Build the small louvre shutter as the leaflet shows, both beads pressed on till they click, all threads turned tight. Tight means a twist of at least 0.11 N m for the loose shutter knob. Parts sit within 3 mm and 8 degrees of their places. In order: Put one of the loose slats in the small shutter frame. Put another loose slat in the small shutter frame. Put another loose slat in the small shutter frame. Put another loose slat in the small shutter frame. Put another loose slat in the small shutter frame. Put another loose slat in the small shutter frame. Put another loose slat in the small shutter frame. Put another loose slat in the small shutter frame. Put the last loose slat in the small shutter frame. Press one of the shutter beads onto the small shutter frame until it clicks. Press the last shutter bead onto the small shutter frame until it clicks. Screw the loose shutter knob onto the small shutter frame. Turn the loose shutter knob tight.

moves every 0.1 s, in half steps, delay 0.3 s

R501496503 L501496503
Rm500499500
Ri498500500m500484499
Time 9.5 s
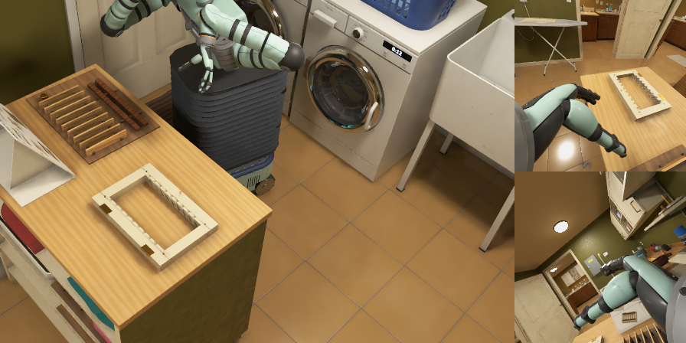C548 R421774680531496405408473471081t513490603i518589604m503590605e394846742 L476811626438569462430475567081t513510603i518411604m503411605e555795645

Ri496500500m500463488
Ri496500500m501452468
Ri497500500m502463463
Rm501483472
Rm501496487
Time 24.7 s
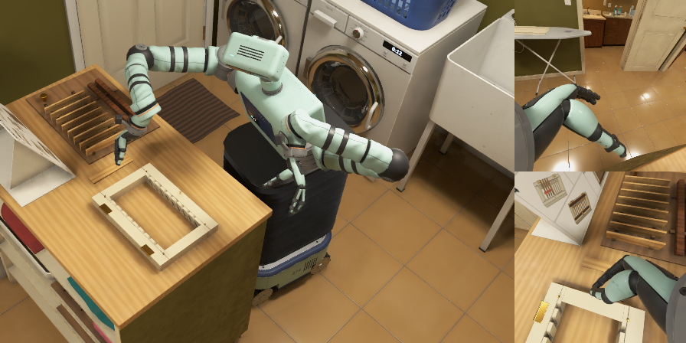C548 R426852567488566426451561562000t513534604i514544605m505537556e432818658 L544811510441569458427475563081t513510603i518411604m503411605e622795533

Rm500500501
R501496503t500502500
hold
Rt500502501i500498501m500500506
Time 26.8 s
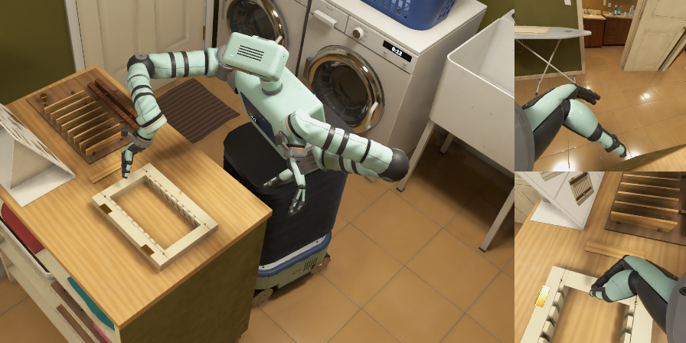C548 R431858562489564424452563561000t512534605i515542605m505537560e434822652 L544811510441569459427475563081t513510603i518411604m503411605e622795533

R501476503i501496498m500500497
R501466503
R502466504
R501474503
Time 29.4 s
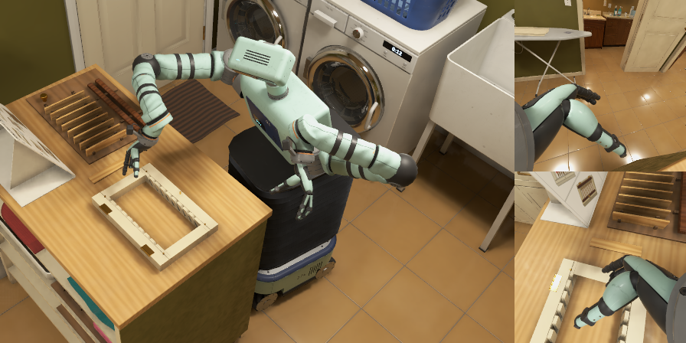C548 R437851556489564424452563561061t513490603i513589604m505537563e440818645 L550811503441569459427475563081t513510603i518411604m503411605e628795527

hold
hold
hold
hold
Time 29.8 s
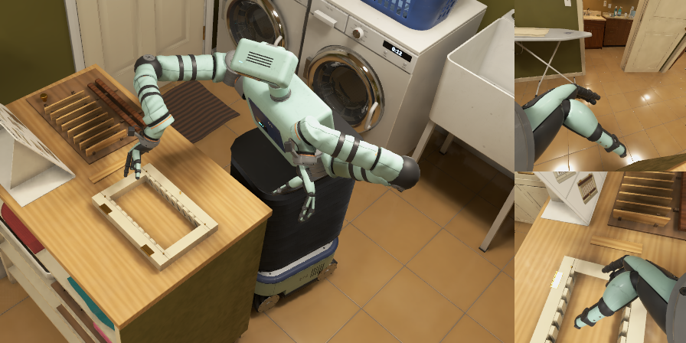C548 R436851556489564424452564561061t512490603i513589604m505537563e441818645 L550811503441569458427476563081t513510603i518411604m503411605e628795525

hold
hold
R495496508507498500500t500503501i500499500
R487494516516494501500t501509500i500494502
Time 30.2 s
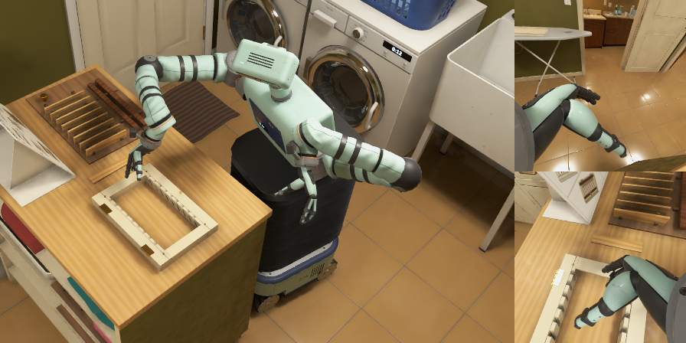C548 R438851555489564424452563561061t512490603i513589604m505537563e441818644 L551811502441569459427475563081t513510603i518411604m503411605e629795526

R479494525523492501500t501514495i500489497
R475494531528490501500t500515488i500485490
R473494535532488502500t500512488i500488488
R471494534533486500500t500506493i500492491
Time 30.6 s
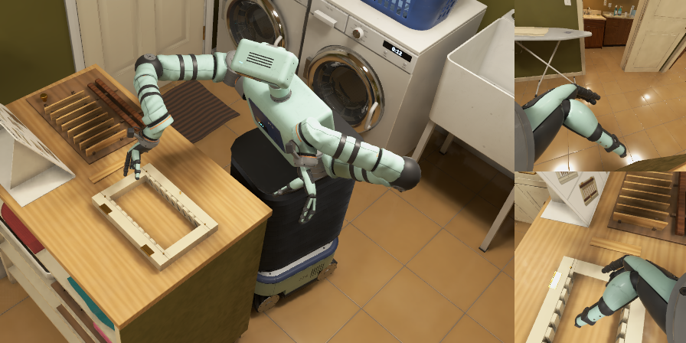C548 R436851557490569428451559563057t512493604i513588604m505537563e441816645 L551811502441569459427475563081t513510603i518411604m503411605e629795526

R471494534533488500500i500498500m500500499
R471494534534488503500t500499499i500499498m500500499
R471494534534488503500t500500499i500500499
R471496534532488502500t500501500i500498498m500500499
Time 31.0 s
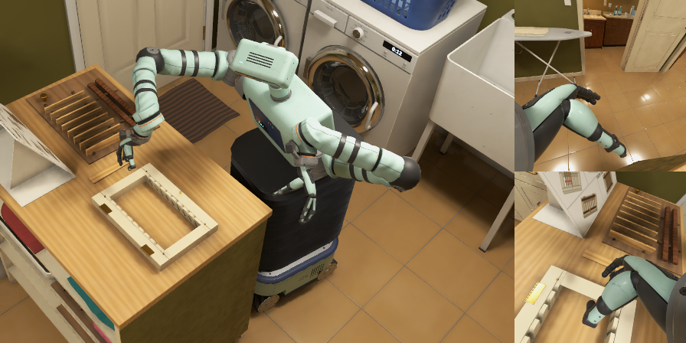C548 R430851564496584445444543571032t513509592i513571594m505537563e443809645 L551811502441569459427475563081t513510603i518411604m503411605e629795526

R474498533532488502500t500499500i500500498m500500501
R474502533532488502500t500500501i500500499m500500501
R471510534534488503500t500502500i500498500m500500499
R472520532532488502500t500500499i500501500m500500501
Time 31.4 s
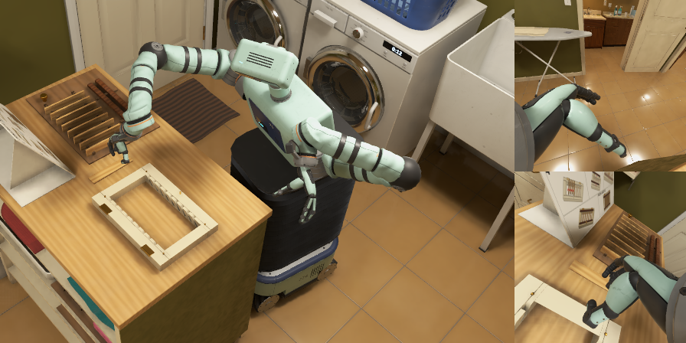C548 R424851572499595468437524574031t513510592i513569593m505537562e445802643 L551811502441569459427475563081t513510603i518411604m503411605e629795526

R479546525525492502500t500502499i500498499m500500499
R486572517516494501500m500500497
R493568510t500502500i500497499m500500497
R500550504502500501500t500498500i500499500m500500501
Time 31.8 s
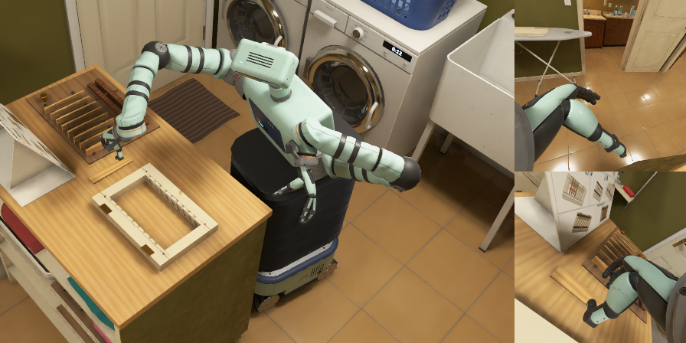C548 R417854579500600492430505571029t513510592i513568592m505537562e448799639 L551811502441569459427475563081t513510603i518411604m503411605e629795526

R502524504t500500499i500501500m500500503e493528496
Re497514498
R501498503
hold
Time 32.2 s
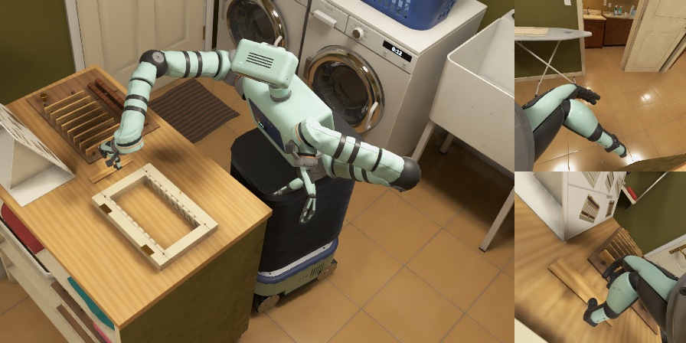C548 R415868582500600500428500570028t513511591i513566591m505537560e446806637 L550811502441569459427475563081t513510603i518411604m503411605e629795526

hold
hold
R501512503
R500524500
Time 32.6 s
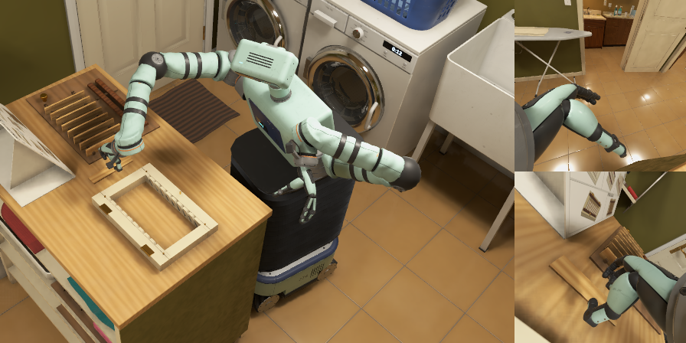C548 R416869582500600500428500570028t513511590i513568591m505537562e446808637 L551811502441569459427475563081t513510603i518411604m503411605e629795526

R500524500
R501520503
R502512504
R501506503
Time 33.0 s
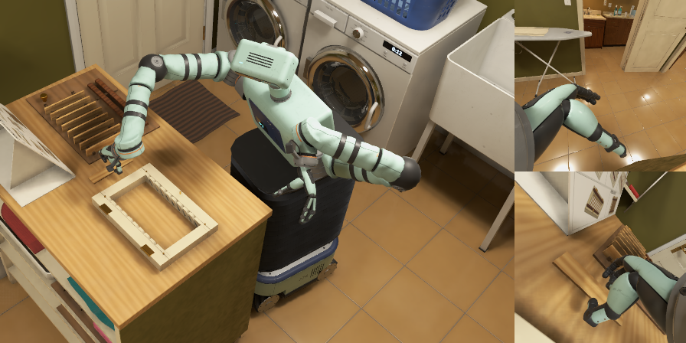C548 R415873581500600500428500570028t513511590i513568591m505537562e446810636 L551811502441569459427475563081t513510603i518411604m503411605e629795526

hold
hold
Rt500499500
hold
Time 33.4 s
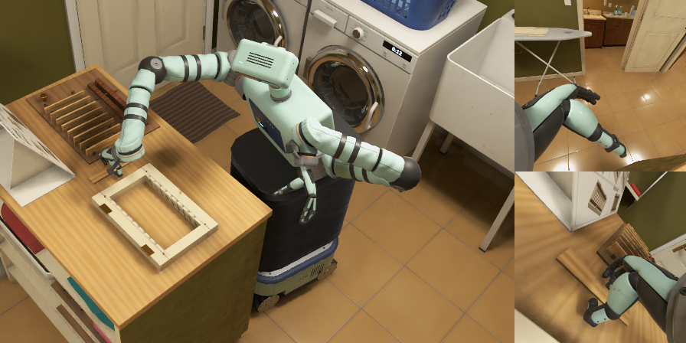C548 R415875581499600500428500570028t513511590i513568591m505537562e445812636 L551811502441569459427475563081t513510603i518411604m503411605e629795526

Rt500502500i500497500
Rt501504500i501495500
hold
Rt501504500i500495500
Rt501504500i500496501
Ri500496501
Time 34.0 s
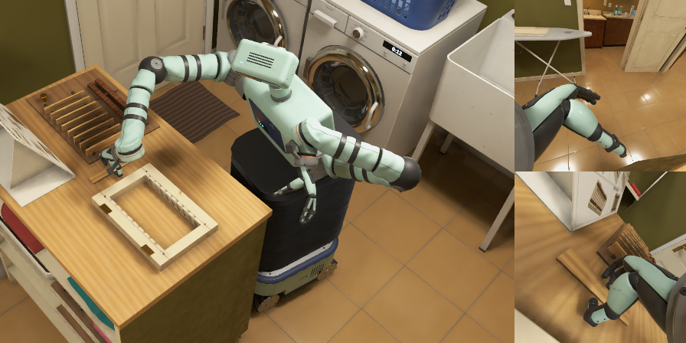C548 R415875581500600500428500570026t513512590i513566591m505537562e445812636 L551811502441569459427475563081t513510603i518411604m503411605e629795526

Ri500496501
Rt500502500i500496500
Rt500502500i500495500
Rt500501500i500499500
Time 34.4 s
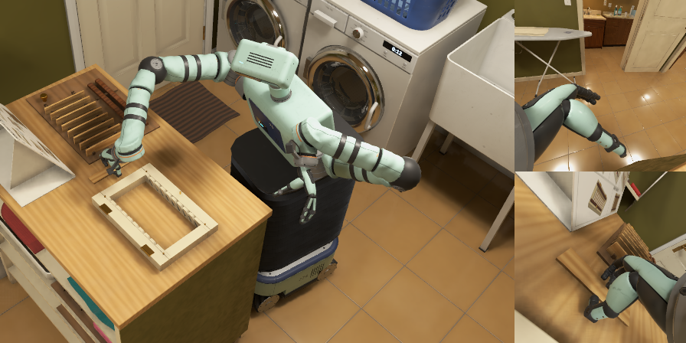C548 R415876581499600500428500570020t514516590i514561591m505537562e445812636 L551811502441569459427475563081t513510603i518411604m503411605e629795526

Rt500503499i500497499m500500497
hold
Rt500504499i500496499
Rm500500497
hold
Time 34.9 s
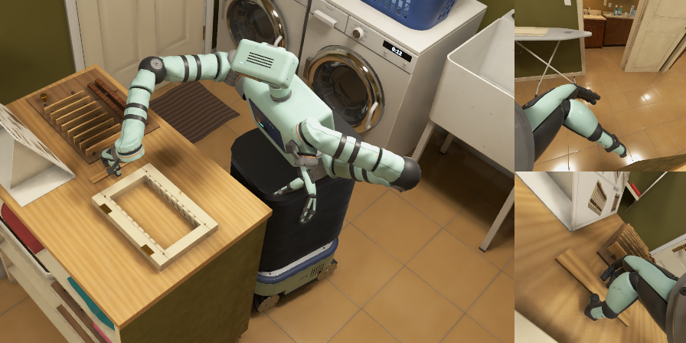C548 R415876581499600500428499570017t514518590i514559591m505537561e445812636 L551811502441569459427475563081t513510603i518411604m503411605e629795526

hold
Rm500500497
hold
hold
hold
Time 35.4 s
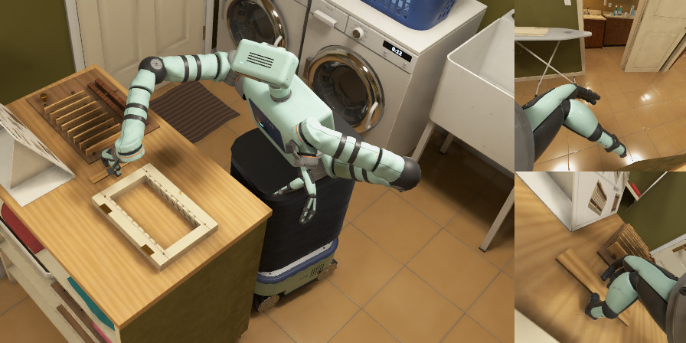C548 R415876581499600500428499570016t514519590i514559591m505537557e445812636 L551811502441569459427475563081t513510603i518411604m503411605e629795526

hold
R502494504
R502486504
R500480504
R501478503
R501478503
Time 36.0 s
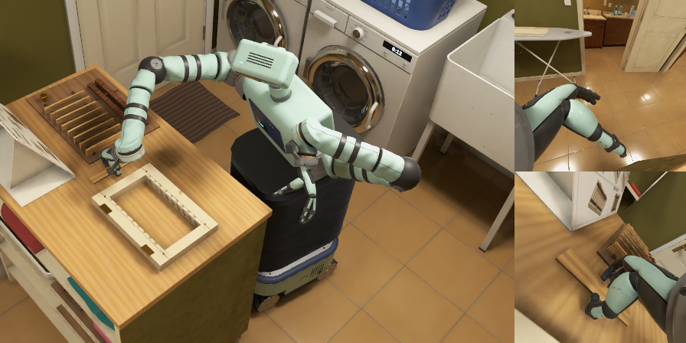C548 R415875581500600500428499570016t514519590i514559591m505537555e445812636 L551811502441569459427475563081t513510603i518411604m503411605e629795526

R501478503
R501470503
R502458501
R507452497
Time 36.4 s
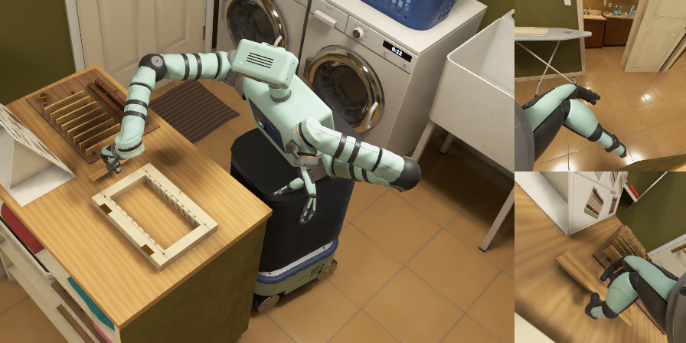C548 R415871581500600500428500570016t514519590i514559591m505537555e446809636 L551811502441569459427475563081t513510603i518411604m503411605e629795526

R515454488
R531470467
R547488449
R552498441e531514441
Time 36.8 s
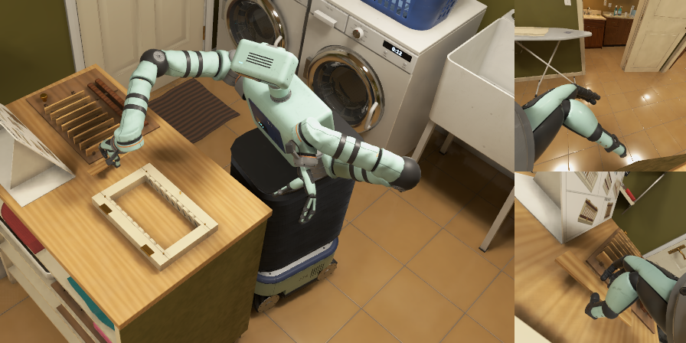C548 R416864581500600500428500570016t514519590i514559591m505537555e447804636 L551811502441569459427475563081t513510603i518411604m503411605e629795526

R554500442e532518442
R554500442498500499500
R554500442
R553502444
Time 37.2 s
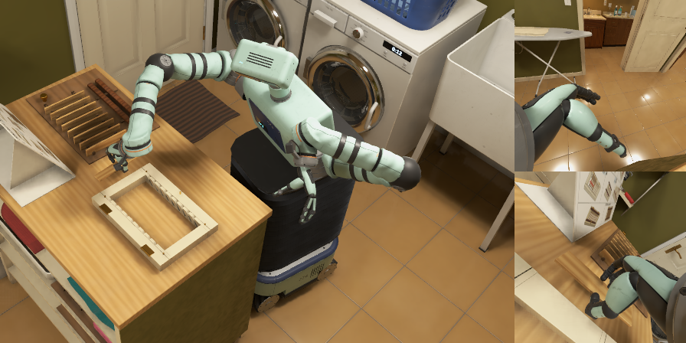C548 R424860570500600500428499570016t514519590i514559591m505537555e453803627 L551811502441569459427475563081t513510603i518411604m503411605e629795526

R547506449
R532514466
R517518485
R507512497
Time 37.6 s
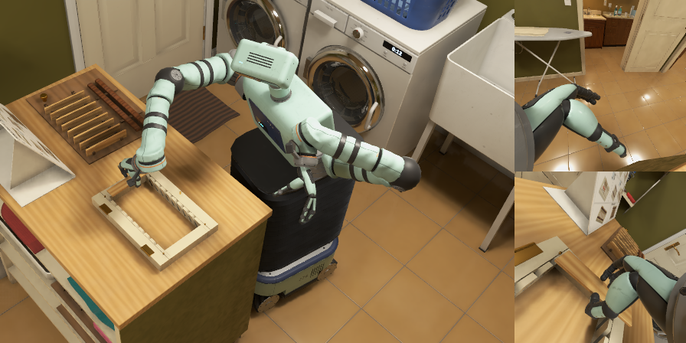C548 R436861557500600500429500570016t514519590i514559591m505537555e462806614 L551811502441569458427475563081t513510603i518411604m503411605e629795526

hold
hold
hold
R501500503500500507500
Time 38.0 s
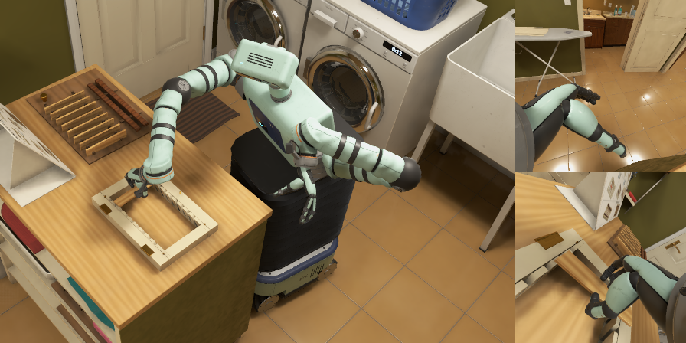C548 R441865552500600500428500570016t514519590i514559591m505537555e467809609 L551811502441569459427475563081t513510603i518411604m503411605e629795526

R499504502500500514500
R499506502502500516500
R501506503502500516500
R503504502
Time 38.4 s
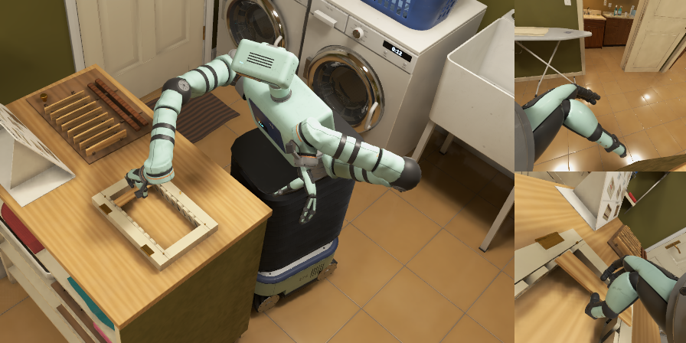C548 R441865552498600500428499570016t514519590i514559591m505537555e467809609 L551811502441569459427475563081t513510603i518411604m503411605e629795526

R501504503501500503500
hold
hold
hold
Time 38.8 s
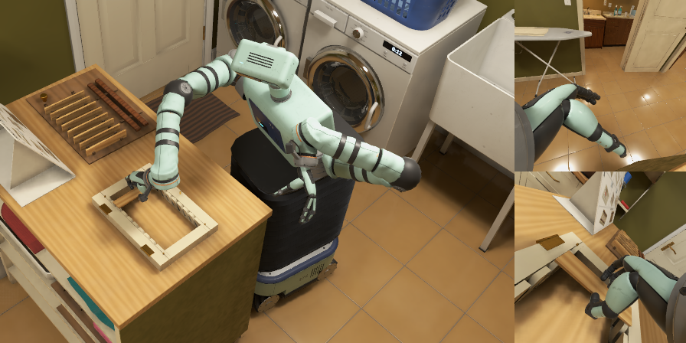C548 R440867551488599501429491570016t514519590i514559591m505537555e468810607 L551811502441569459427475563081t513510603i518411604m503411605e629795526

Rt500501500i500497500
Rt501500500i500499500
Rt500499500i500501500
Rt500498500i500502500
Rt499497500i500503500
Rt499496500i499504500
Rt498494500i499507500m500500503
R502496504m500500505
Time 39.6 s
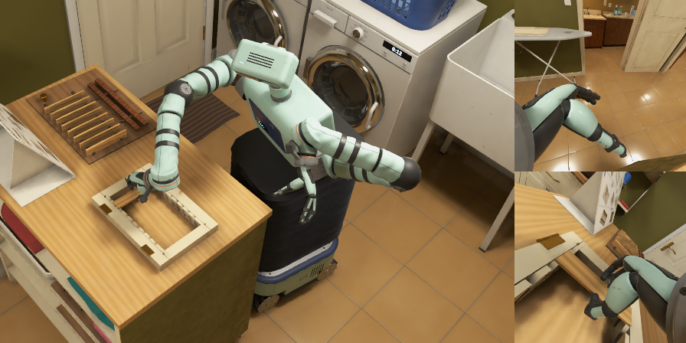C548 R440867551488599502429490570018t514518590i514560591m505537555e469810607 L551811502441569459427475563081t513510603i518411604m503411605e629795526

Rt500497500m500500505
Rm500500504
Rt501499500m500500503
hold
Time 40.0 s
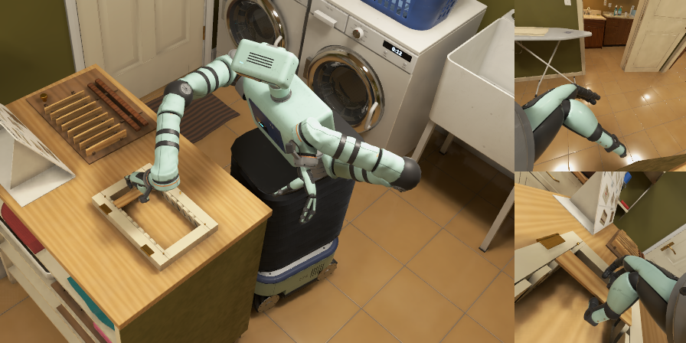C548 R440867551488599502429490570027t512512590i513567591m505537559e468810607 L551811502441569459427475563081t513510603i518411604m503411605e629795526

R501496503
R501494503
R501486503
R501476506
R501466506
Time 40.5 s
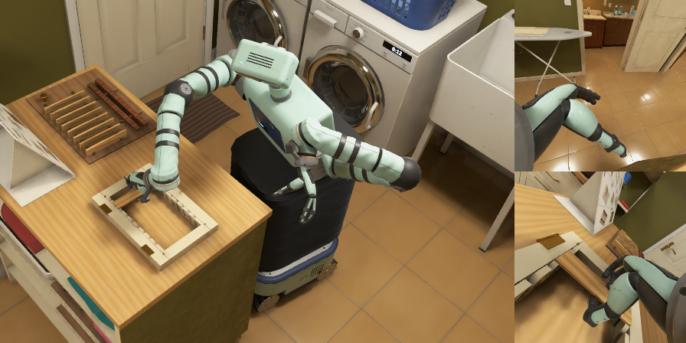C548 R440867551488599501429490570029t513511590i513568591m505537562e469810607 L551811502441569459427475563081t513510603i518411604m503411605e629795526

R501458503
R501462503
hold
hold
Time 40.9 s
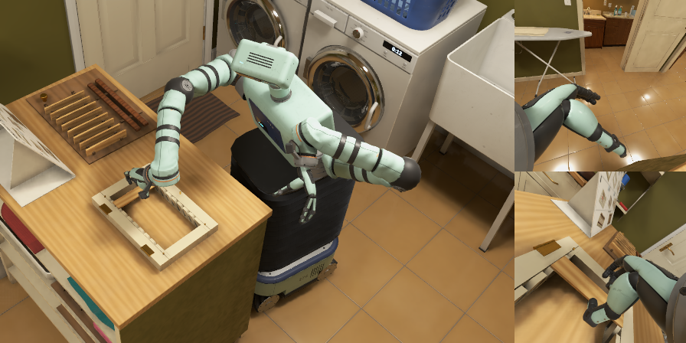C548 R440862551488599501429490570029t513511590i513568591m505537562e469808608 L551811502441569459427475563081t513510603i518411604m503411605e629795526

hold
hold
R502496504
hold
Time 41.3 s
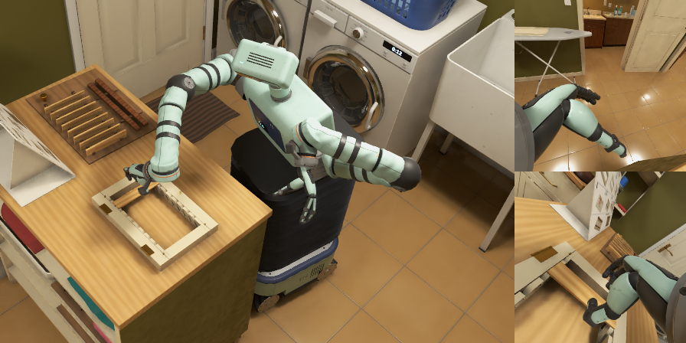C548 R440858551488599501429490570029t513511590i513568591m505537562e470805608 L551811502441569459427475563081t513510603i518411604m503411605e629795526

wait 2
R501494506
R501492506
hold
R501496503
hold
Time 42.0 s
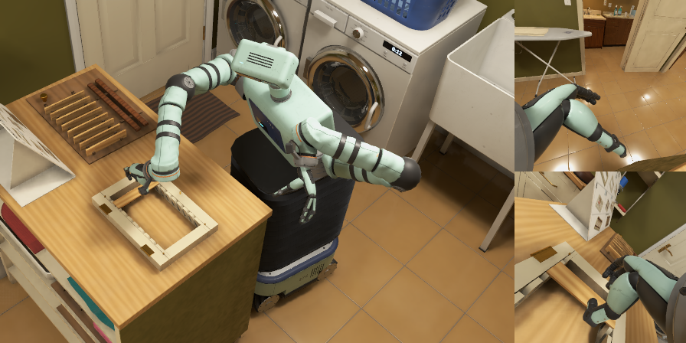C548 R440858552488599502429490570029t513511590i513568591m505537562e470805608 L551811502441569459427475563081t513510603i518411604m503411605e629795526

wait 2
Rt500499503i499502504
Rt503493510i499509511
Rt500486513i499516512
Rt499482509i501515508
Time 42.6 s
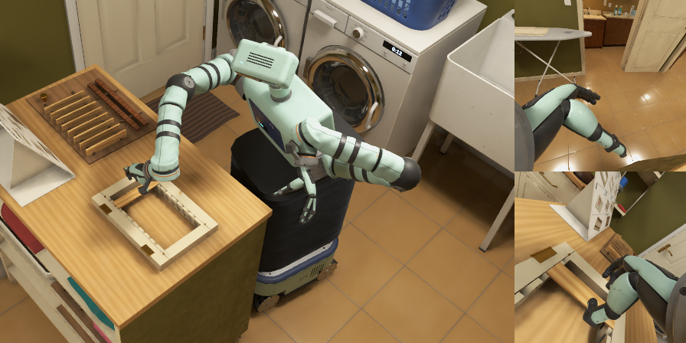C548 R440858551488599502429490570029t513511591i513568592m505537562e470804608 L551811502441569459427475563081t513510603i518411604m503411605e629795526

Rt499486504i501511502
Rt499491500i501505500
hold
hold
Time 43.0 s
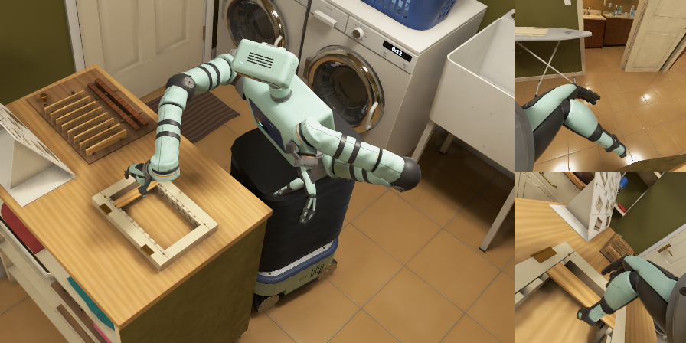C548 R440858551488599502429490570053t513495604i512585604m505537562e470804608 L551811502441569459427475563081t513510603i518411604m503411605e629795526

R503482507492504502500t499507501i500498501
R505468508484508502500t500513501i500492501
R507466512478512505500t500515501i500489501
R509472513472514506500t500512500i500489501
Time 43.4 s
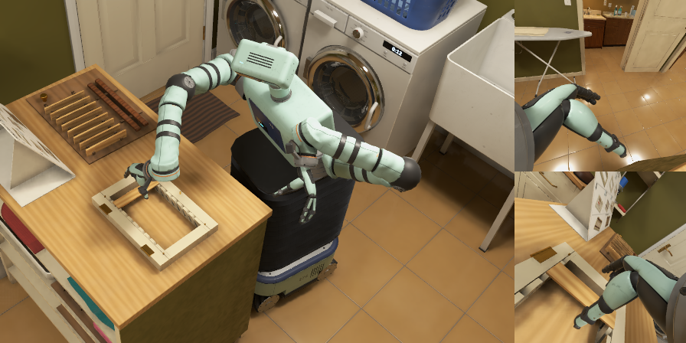C548 R440857551488599501429491570061t513490603i513589604m505537562e470804608 L551811502441569459427475563081t513510603i518411604m503411605e629795526

R509478513471514505500t500512500i500488500
R507480512472514503500t500507500i500488500
R507482512471514505500i500499500
R510484511471514505500t500507499i500497500m500500499
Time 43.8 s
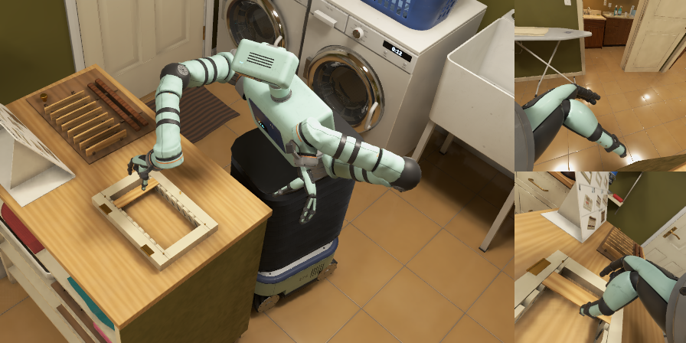C548 R442851553483597484436502577039t513506605i513577605m505537562e465799614 L551811502441569459427475563081t513510603i518411604m503411605e629795526

R508486510475512503500t499500500i500497500m500500501
R506488509481514500500t500499500i500497500m500500501
R503492507483534489500t500504500i500493500m500500499
R501496503480558475500t500501500i500499500m500500499
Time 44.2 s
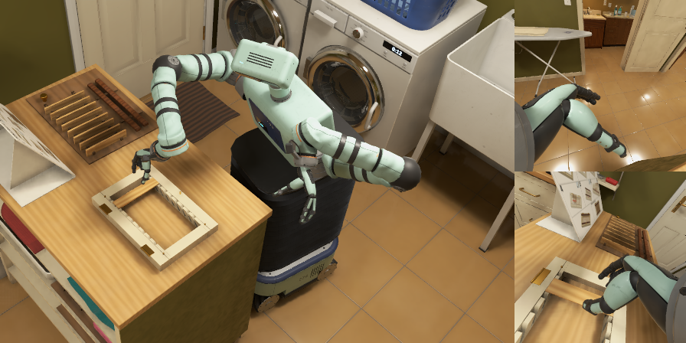C548 R443848554477591465444517581027t513513604i513570605m505537562e459798622 L551811502441569459427475563081t513510603i518411604m503411605e629795526

R502500501478576464500t500505499i500495499
R501498503476588460500t500498500i500501500m500500501
R500498504475594458500
R502498504473594457500
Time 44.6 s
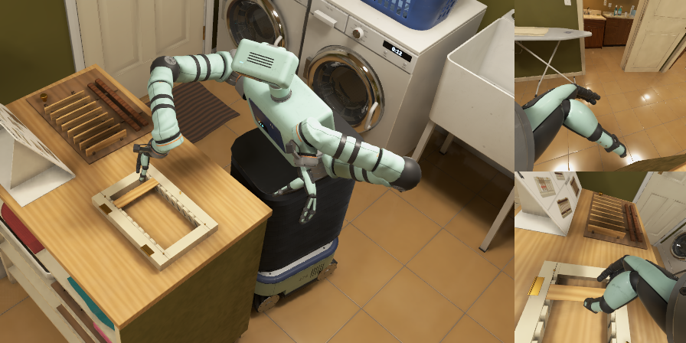C548 R444847554475588460476535591023t513515604i513565605m505537562e457801623 L551811502441569459427475563081t513510603i518411604m503411605e629795526

R502498504473594457500e471566515
R500498504473594457500
R500498504472594458500
R501498503472594458500
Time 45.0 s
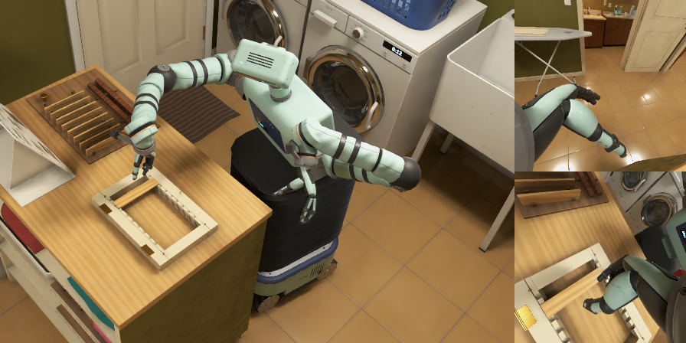C548 R444847554475588460551547572025t513513604i513565605m505537562e454809623 L551811502441569459427475563081t513510603i518411604m503411605e629795526

R501498503472594458500
R501498503472592458500e495616530
R501498503474582462500
R499500502479568470500
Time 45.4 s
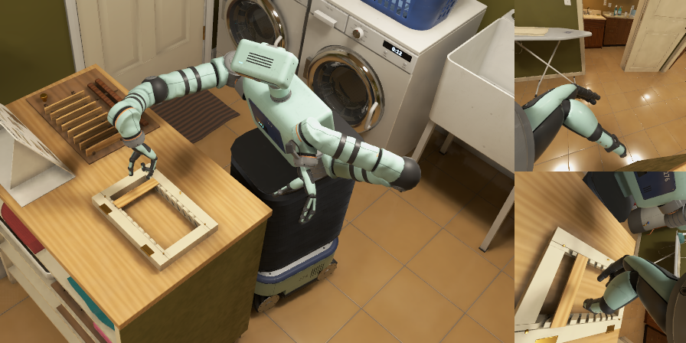C548 R444847554475588461595531508025t513513604i513565606m505537563e446827630 L551811502441569459427475563081t513510603i518411604m503411605e629795526

R498508499488546482500
R498520496494528494500
R495538492497524501500e508534510
R492546490497528501500e506532516
